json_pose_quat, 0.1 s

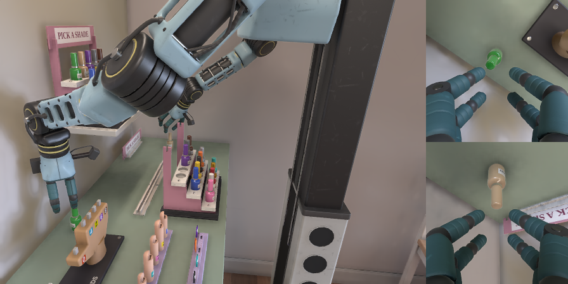R 387 -475 99, 49 -32 -81, 54 84 0, 29, tips 18 -23 131, 19 23 131, -19 22 131, -19 -22 131. L 508 112 100, 5 -11 -99, -57 81 -11, 28, tips 19 22 131, 19 -22 131, -19 -22 131, -19 22 131. Base. Camera 127 686 511, 5 -93 -37, -100 -8 6
{"right": {"position": [0.387, -0.475, 0.099], "rotation": [0.294, 0.270, 0.913, -0.086], "gripper": 0.029, "thumb": [0.018, -0.023, 0.131], "index": [0.019, 0.023, 0.131], "middle": [-0.019, 0.022, 0.131], "ring": [-0.019, -0.022, 0.131]}, "left": {"position": [0.508, 0.112, 0.100], "rotation": [0.007, -0.302, 0.952, -0.057], "gripper": 0.028, "thumb": [0.019, 0.022, 0.131], "index": [0.019, -0.022, 0.131], "middle": [-0.019, -0.022, 0.131], "ring": [-0.019, 0.022, 0.131]}, "base": [0.000, 0.000, 0.000]}

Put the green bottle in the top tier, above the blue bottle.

{"right": {"position": [0.387, -0.474, 0.099], "ring": [-0.019, -0.022, 0.130]}, "left": {"position": [0.509, 0.107, 0.090], "rotation": [-0.040, -0.461, 0.883, -0.080]}}
